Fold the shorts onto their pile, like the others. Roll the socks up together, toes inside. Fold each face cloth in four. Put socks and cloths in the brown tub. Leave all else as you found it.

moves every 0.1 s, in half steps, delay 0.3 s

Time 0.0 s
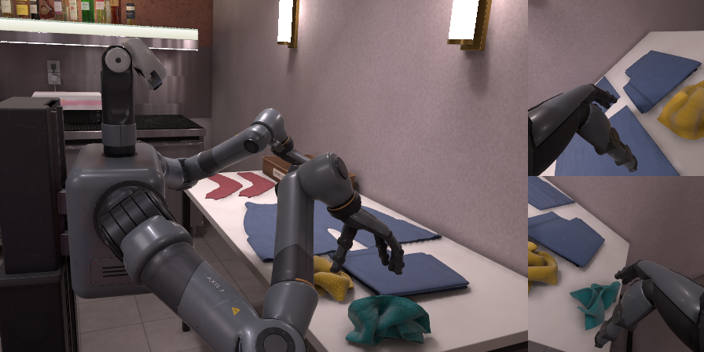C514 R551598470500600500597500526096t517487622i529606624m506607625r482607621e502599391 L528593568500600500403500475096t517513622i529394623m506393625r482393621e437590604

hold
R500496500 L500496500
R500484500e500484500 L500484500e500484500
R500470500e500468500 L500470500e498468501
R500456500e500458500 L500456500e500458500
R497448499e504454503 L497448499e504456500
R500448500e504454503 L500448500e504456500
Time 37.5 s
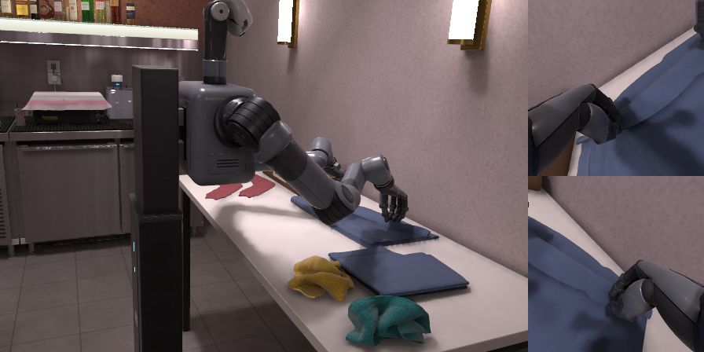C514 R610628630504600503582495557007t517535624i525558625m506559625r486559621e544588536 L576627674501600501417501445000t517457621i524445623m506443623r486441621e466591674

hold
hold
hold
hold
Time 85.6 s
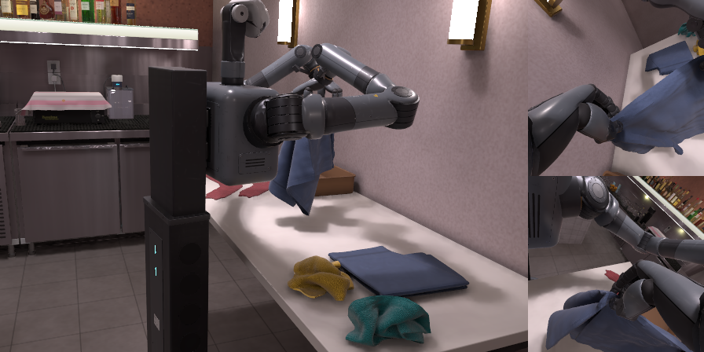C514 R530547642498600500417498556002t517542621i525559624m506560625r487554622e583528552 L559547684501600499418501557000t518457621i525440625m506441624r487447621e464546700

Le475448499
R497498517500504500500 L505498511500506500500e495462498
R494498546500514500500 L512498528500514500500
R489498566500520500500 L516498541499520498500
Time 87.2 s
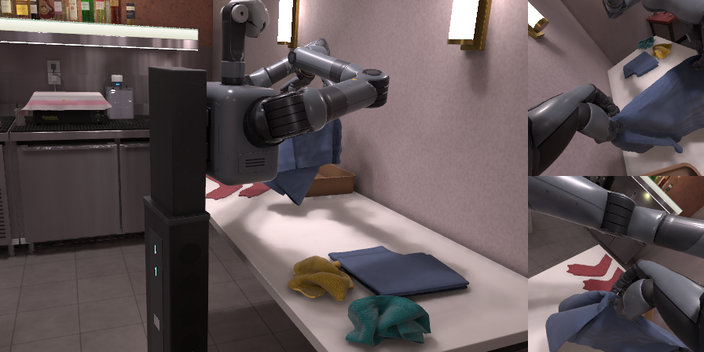C514 R523547677499600500448499585002t516542621i525559624m506560625r487554621e571518576 L565547705501600498450502586000t518457621i525440625m506441624r487447621e480531697

R478504549502508499500 L491506527502508499500
R482506540502508499500 L493506521502508499500e509486496
R489508528502508499500e476492519 L494508514500506500500
R494510514502506499500 L496510506500504500500
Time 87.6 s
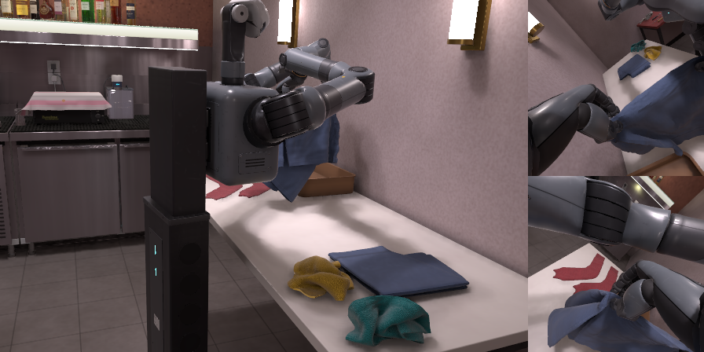C514 R518547689499600501457499590002t515542621i525559624m506560625r487554621e563517585 L564547711501600498457502590000t518457621i525440625m506441624r487447621e484529695

R498516501 L501518497
R503526492 L504526491
R504534487 L505534488501500502500
R507542483 L506542486
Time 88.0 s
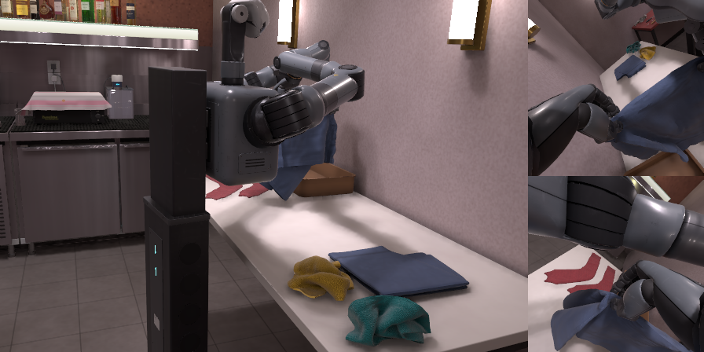C514 R515550696500600502462498592002t515542621i525559624m506560625r487554621e557516590 L562550715501600498462502593000t518457621i525440625m506441624r487447621e486528695

R508548480 L506548481
R507548479 L509548478
R506548477 L509548478
R508546476e521516483 L509546478
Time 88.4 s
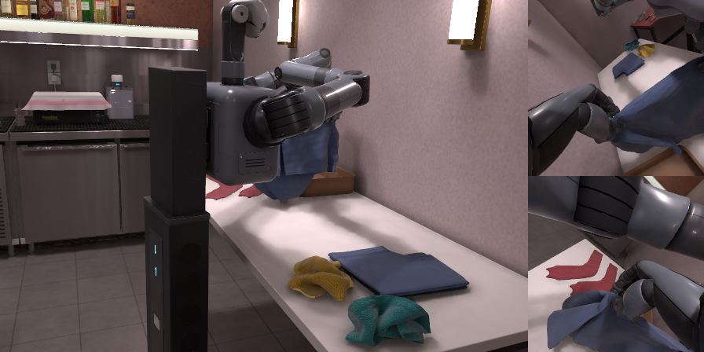C514 R517558693500600502462498592002t515542621i525559624m506560625r487554621e561519588 L564558712500600499462501593000t518457621i525440625m506441624r487447621e484532696

R511544477e520512481 L509542478
R510540475498500501500 L510540475
R511538472 L511540472e492512502
R511540468 L512540470e494512501
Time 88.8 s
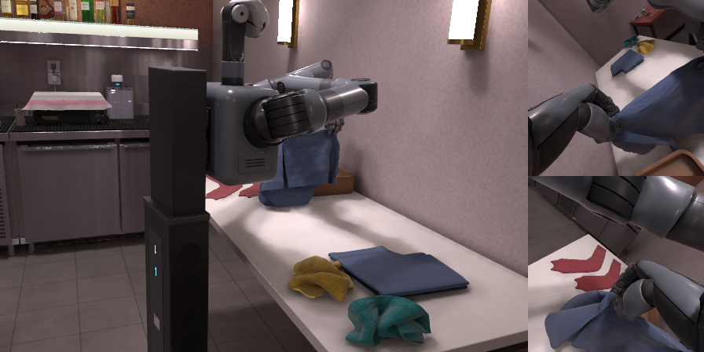C514 R518569688500600502462498592002t515542621i525559624m506560625r487554621e566524584 L566569707500600499462501593000t518457621i525440625m506441624r487447621e482538697

R512538467 L512538467
R513538464 L513540464
R514540462 L515540463e500530496
R514540462 L515538463
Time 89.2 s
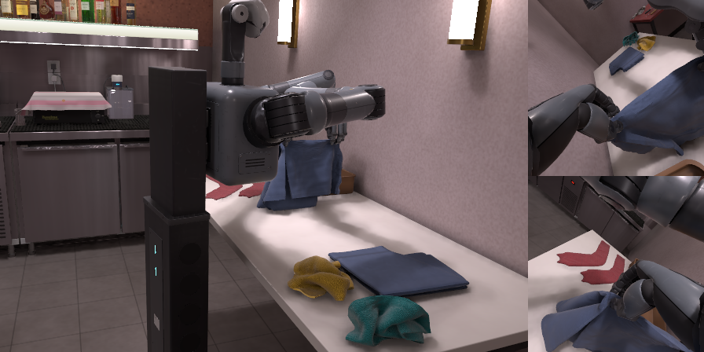C514 R521578682499600501462498592002t515542621i525559624m506560625r487554621e570527579 L568578701500600498462502593000t518457621i525440625m506441624r487447621e480542697

R515538463 L516536461
R516538461 L516538461
R515538459 L516538461
R516538461 L516538461
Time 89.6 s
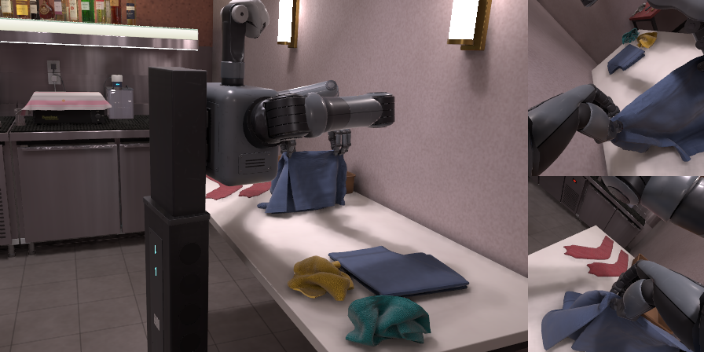C514 R524586674499600501462498592002t515542621i525559624m506560625r487554621e575532572 L571586693500600498462502593000t518457621i525440625m506441624r487447621e481547696

R514540462e515512463 L516538461
R514538462 L515536463
R513536464 L513536464
R513536464 L513538464
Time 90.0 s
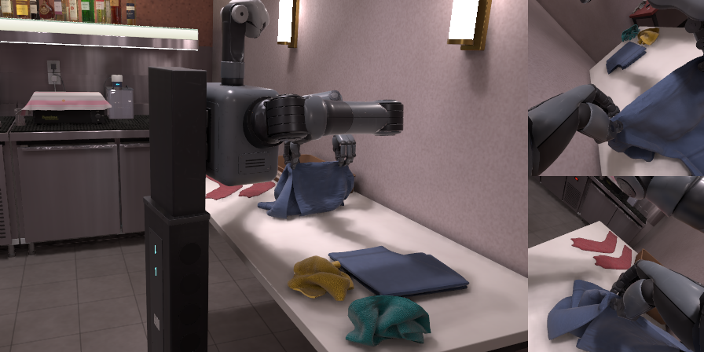C514 R528595666499600502462498592002t515542621i525559624m506560625r487554621e579536564 L575595685500600498462502593000t518457621i525440625m506441624r487447621e482552695

R513538464 L513538464
R515538463 L514536466
R513538464 L513538464
R513536464 L515536463e512514487
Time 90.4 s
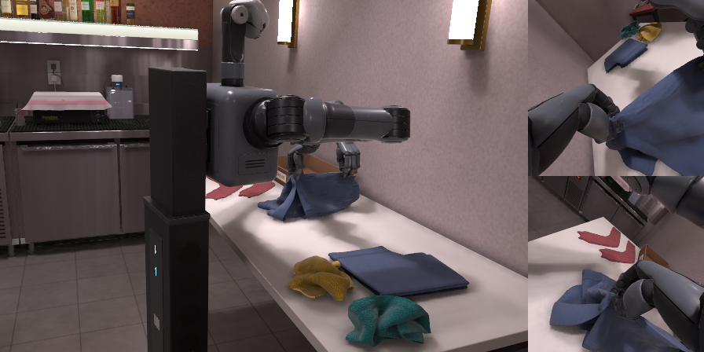C514 R531603658500600502462498592002t515542621i525559624m506560625r487554621e582539557 L578603677500600498462502593000t518457621i525440625m506441624r487447621e484556693

R513536464 L515536463e512510487
R513536464 L514536466
R512536465 L512534467
R512534467 L513532469
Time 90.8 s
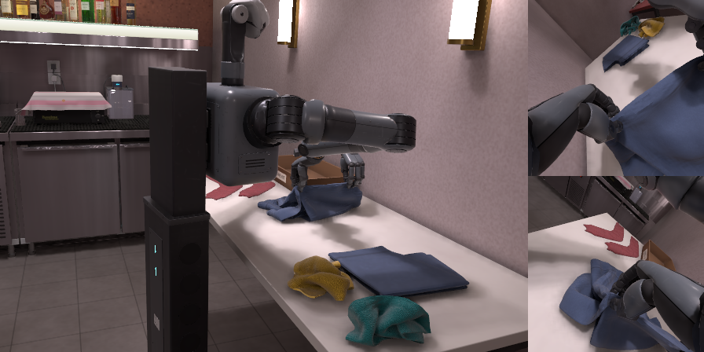C514 R534611650500600501462499592002t515542621i525559624m506560625r487554621e584544550 L581611669500600498462502593000t518457621i525440625m506441624r487447621e486560690

R512530470 L513532469
R512530470 L511530472
R509528473 L509528473
R510526475 L510526475
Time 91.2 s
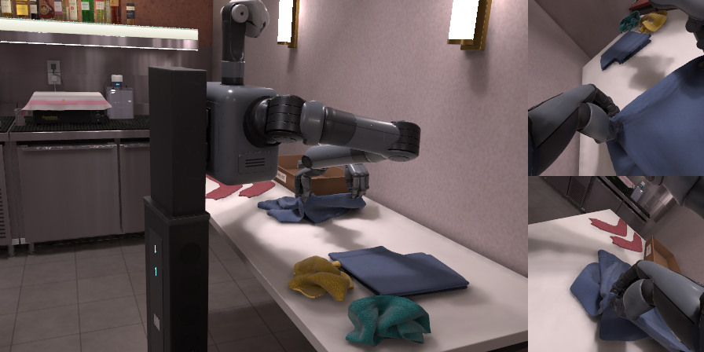C514 R537619643500600501462499592002t515542621i525559624m506560625r487554621e584547542 L584619662500600498462502593000t518457621i525440625m506441624r487447621e490563687

R509524478 L511524477
R509522478 L510522479
R507520479 L508520480
R504516485 L505514484
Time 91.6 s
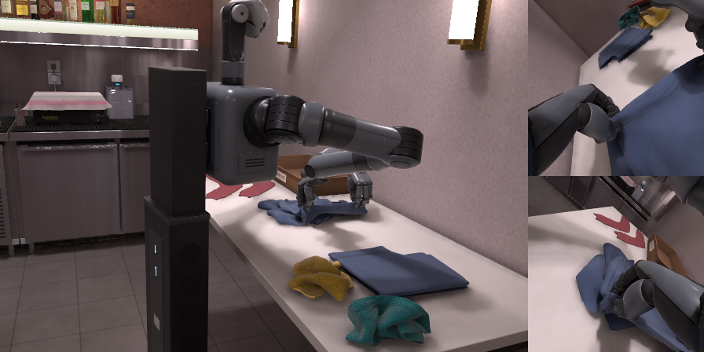C514 R539625637500600501462499592002t515542621i525559624m506560625r487554622e584550536 L586625656500600498462502593000t518457621i525440625m506441624r487447621e492566684

R501508493i498481492
hold
Rt506528486m500487494
hold
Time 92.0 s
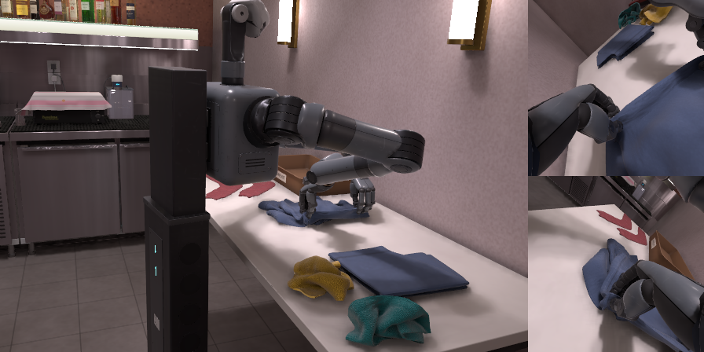C514 R541629633500600502462498592002t515541621i525559624m506560625r487554621e584552532 L588629652500600498462502593000t518457621i525440625m506441624r487447621e494568682

hold
Rr500498499
hold
Ri498480492
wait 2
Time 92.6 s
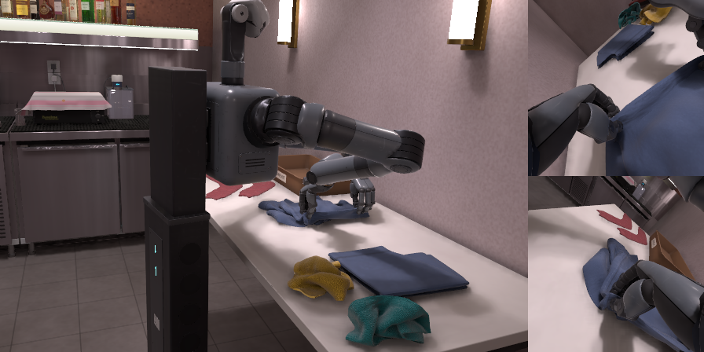C514 R541629633500600501462499592002t515541622i525559625m506560625r487554621e584552532 L588629652501600498462502593000t518457621i525440625m506441624r487447621e494569682

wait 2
R501500497t505526487i499482492m500488495r500499500 Lt503476488i498519492m500509496r500499500
Rt504513495i499490496m500493497r500502500 Lt501489495i499511496m500504498r500496500
R501500497501502502500t502497501i500500499m500499499r499507500 L501500497t499505501i500502499m500499500r499493500
Rt502493502i500502500m500500499 Lt499510502i500499500m500498500r499493500
R499500498500500500500t502487502i501507500m500505499r499509499 L502498499t499516502i501494500m500493500r499492500
R500498500t501492501i500503500m500502500r500503500 Lt499511502i500496501m500497501r500497500
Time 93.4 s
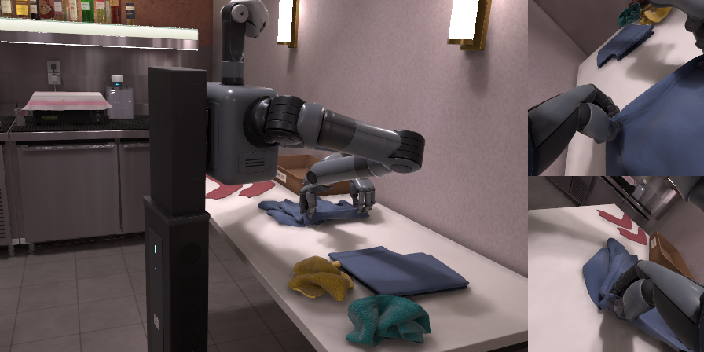C514 R541629633500600501462499592002t515541622i524558625m506560625r487554621e584552532 L588629652501600498462502593000t518457621i525440625m506441624r487446621e494568682

Rt500489500i501507500m500507500r499506500 L500498500t500510500i501493500m500493500r499493500
R500498500t500498500i500501500m500502500r500502500 L499498498t500502500i500498500m500498500r500497500
R500496500t500495500i501506500m500506500r499507500 Lt500506500i501493500m500493500r499492500
R500496500500502500500t500499500i500502500m500502500r500503500 L500496500t500501500i500498500m500498500r500498500
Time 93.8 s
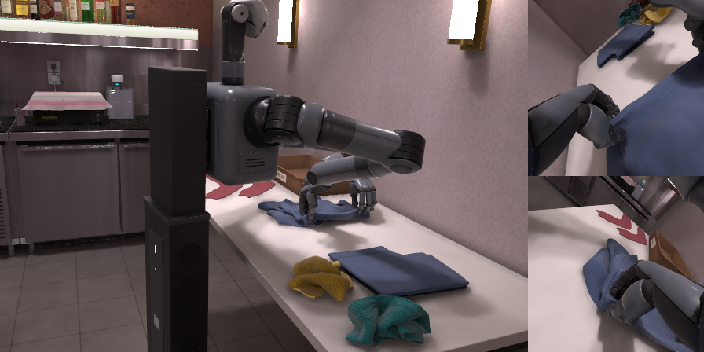C514 R541629633499600502462498593017t517530624i525563625m506563624r486563621e584552531 L588629652501600498462502593018t517471624i525436625m506436625r486437621e495568681

R500494500500504500500t500494500i501507500m500507500r499507500 L498494501502496499500t500506500i501494500m500494500r499494500
R498490501500506500500 L498490501502494499500
R495476503500510500500 L496476504500492500500
R492462506498512501500i500502500r500502500 L494460510500488500500
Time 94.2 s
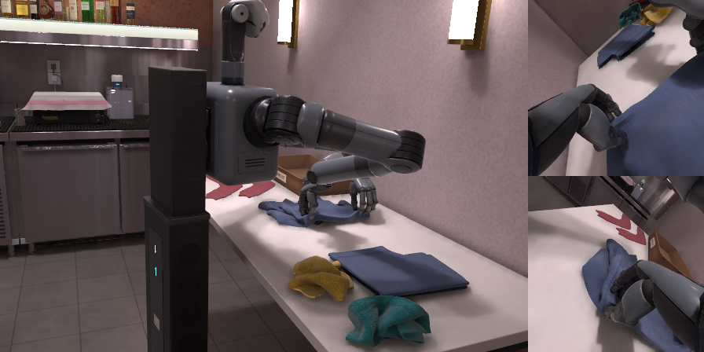C514 R541628633499600501463498593026t517525624i525568625m506568624r486568621e584552531 L588628652501600498462502592028t517475624i526431625m506431625r485431621e495568682

R488452508497514499500e505480506 L490450516501486502500
R488446511499514498500e505480511 L488446520501484502500e476472528
R486450512499514498500 L485448523502484499500
R484454513498516501500 L484454526502486499500
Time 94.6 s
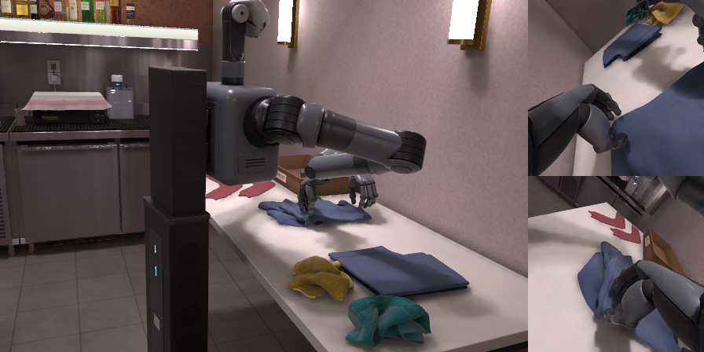C514 R540622634499600501470499596036t517521624i526573625m506573624r485573621e584552531 L587622654501600499455501589035t517479623i526427625m506427624r485427621e491567684

R479462517498518501500 L482462531501484502500
R477466521500520500500 L480466539498482501500
R473472522500522500500 L476472550498484501500
R469472527500522500500 L473472558500484500500
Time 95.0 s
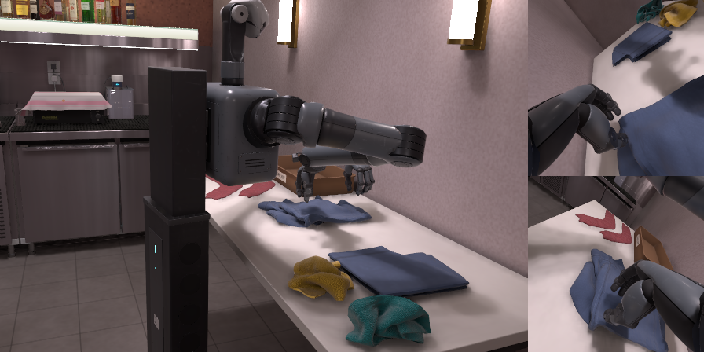C514 R537611636499600500482500598036t517521624i526573625m506573624r485573621e585549533 L584611659501600501445500583036t517479623i526427625m506427624r485427621e485562690

R466474531499522498500 L468474565500482500500
R463474534499522498500 L464474572500482500500
R458476537500522500500 L461476582500482500500
R455480540502520499500 L459480588500484500500e454476514
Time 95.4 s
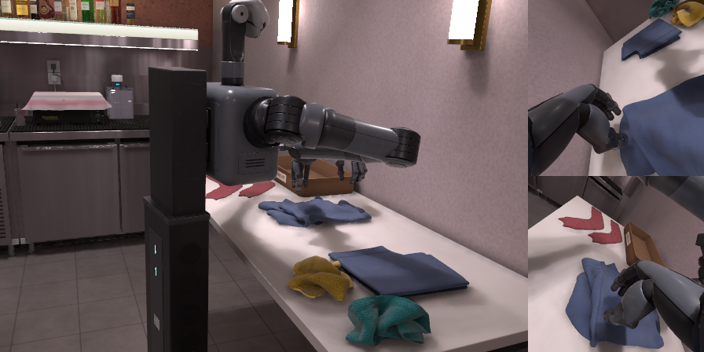C514 R530605641499600500499500600036t517521624i526573625m506573624r485573621e584551541 L579605670500600500434500575036t517479623i526427625m506427624r485427621e477558694

R454482543502520499500 L456484594501484502500e454476512
R454486541500520500500 L458484590501484502500e460478509
R470492524500514500500 L472492556500490500500e476486505
hold
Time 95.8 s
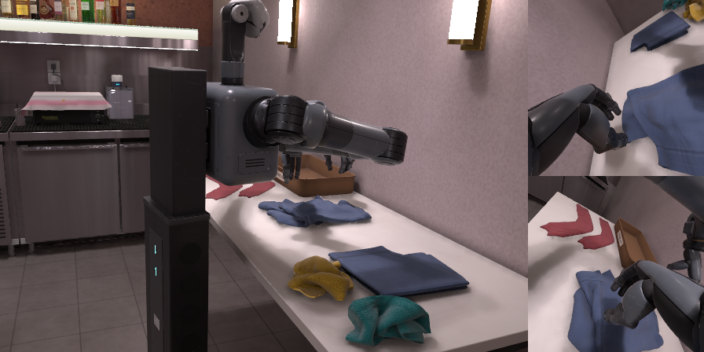C514 R521600650499600500515500599036t517521624i526573625m506573624r485573621e580554555 L570600689501600500425500566036t517479623i526427625m506427624r485427621e466554698

L502500499
hold
hold
hold
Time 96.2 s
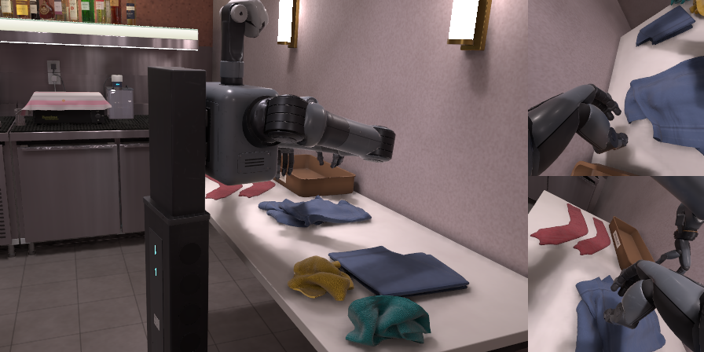C514 R516598654499600500523500597036t517521624i526573625m506573624r485573621e576554565 L565598699501600500421501561036t517479623i526427625m506427624r485427621e460551699

R507498487499496498500 L455512496501494502500t500497500i500501500r500502500
R516498470499492498500 L412522486503490501500t501490498i500504499m500502499r500504500
R517496462500492500500 L396526481504490500500t500496500i500504500m500505500
R515496463500492500500 L401524481505490502500t501492499i500504500m500502500r500505500
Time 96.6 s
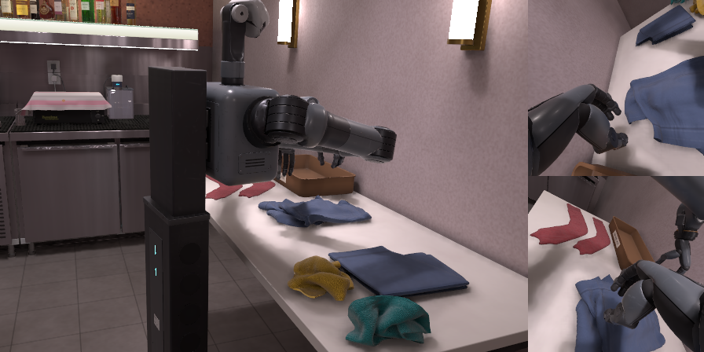C514 R516599654499600500523500597036t517521624i526573625m506573624r485573621e576554565 L565599699501600500421500561036t517479623i526427625m506427624r485427621e461551699

R519496466500492500500e516486461 L409526483505490502500t500502501i500500501r500502500
R519498470500492500500 L417528486505490502500t500498500i500504500m500504500r500505500
R518498473498492501500 L424530487504490503500t499499501i500505500
R513498473498492501500 L431528488503490501500r501506500
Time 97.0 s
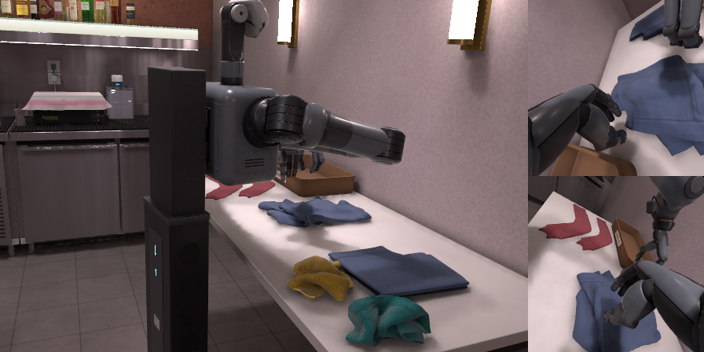C514 R520598646500600500516500599036t517521624i526573625m506573624r485573621e580554557 L543604695500600504416497554025t517472623i525431624m506430624r486432621e439544698

R511498477500492500500 L438526489503490501500t500497500i500505500m500505500
R510498479500494500500 L445528489505488502500t500496500i500505500r500505500
R510498484500494500500 L460528491505488502500t500495500i500505500m500505500
R507500487499492498500 L470528493504490503500m500505500
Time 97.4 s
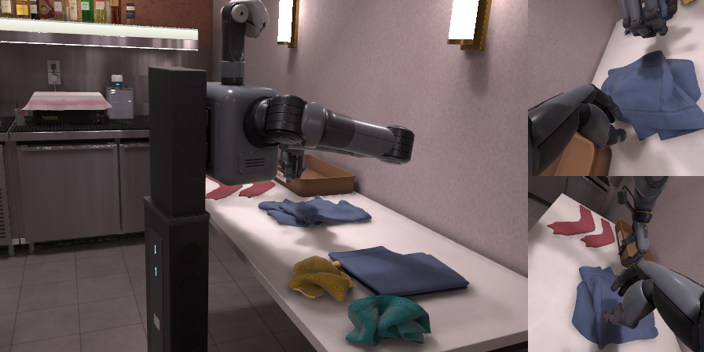C514 R524597640500600500510500599036t517521624i526573625m506573624r485573621e583551549 L526611692499600507412495547019t517471624i525436625m506434624r486437621e426529694

R504500491 L479528495503494501500t500497499m500501500
R505500493500496500500 L484530495t501489497i499507498m500503499
R504500494500496500500 L488530495500498500500t500499500i500501500m500501500
R501500493500496500500 L491528496t500496499i500503499m500502500
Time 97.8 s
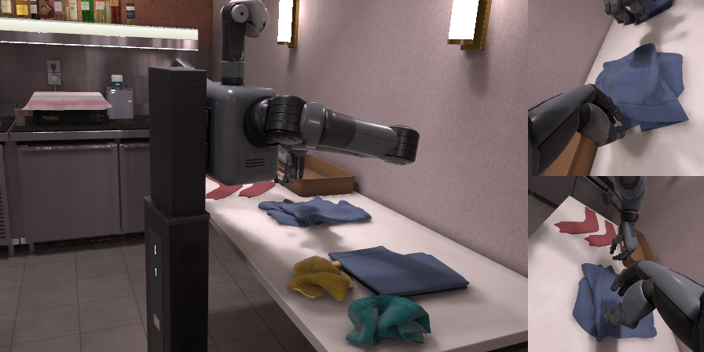C514 R526597637501600500505500600036t517521624i526573625m506573624r485573621e584550543 L518617691497599510408493540009t517466624i525441625m506440624r486441621e424519690

R501500493 L492528497t501491497i500505498m500504499
R502500495500498500500 L492528497t500503501i500498500m500501500
R503500496500496500500 L493528495
R503500496 L496528496m500498501
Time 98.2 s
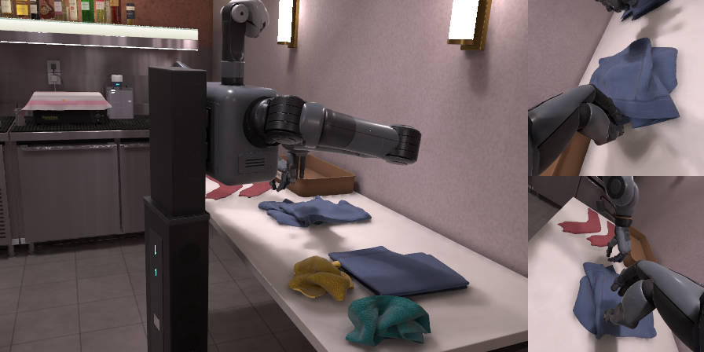C514 R526597636501600500502500600036t517521624i526573625m506573624r485573621e584550541 L515623690496599510408493538002t517462622i524444624m506442624r486441621e423522690

R501500497500498500500 L498530496i500498501
R499500498500498500500 L498528496
L499516498
hold
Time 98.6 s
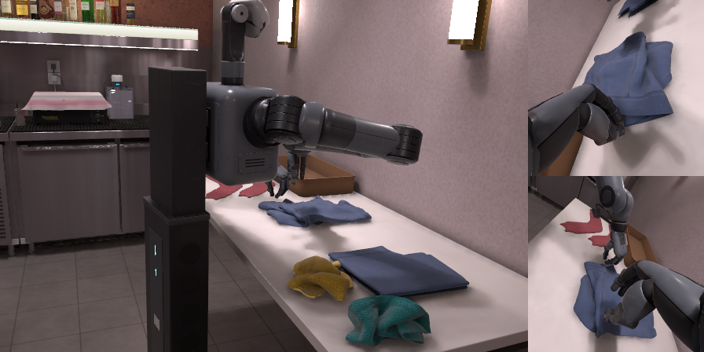C514 R527597635501600500501500600036t517521624i526573625m506573624r485573621e584549539 L514629689496599510408493538005t517464623i524442624m506442624r486441621e422527691

R502498499 L500500500
hold
hold
hold
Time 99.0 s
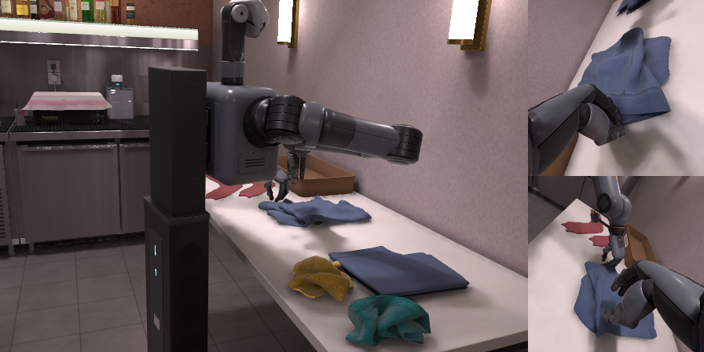C514 R527597635501600500500500600036t517521624i526573625m506573624r485573621e584549539 L514632688496599510408493538006t517465623i525442625m506442625r486441621e422531692

L498502501
L498504501
L500504500
hold
L500502500
L500504500
